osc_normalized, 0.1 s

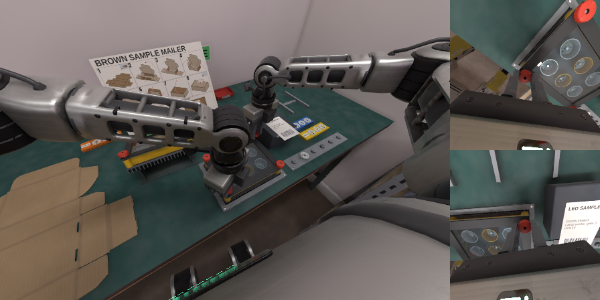R 433 -283 86, -1 0 -100, 27 -96 0, 25. L 275 -105 88, 0 0 -100, 57 -82 0, 25. Base. Head -23 50. Camera 111 -30 459, 59 -25 -77, -39 -92 0

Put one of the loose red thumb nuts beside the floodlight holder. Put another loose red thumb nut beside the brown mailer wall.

[-0.073, 0.118, 0.011, 0.000, 0.000, -0.035, 0.65, 0.044, 0.137, 0.013, -0.001, 0.000, -0.195, 0.65, 0.000, 0.000, 0.000, 0.000, 0.000]
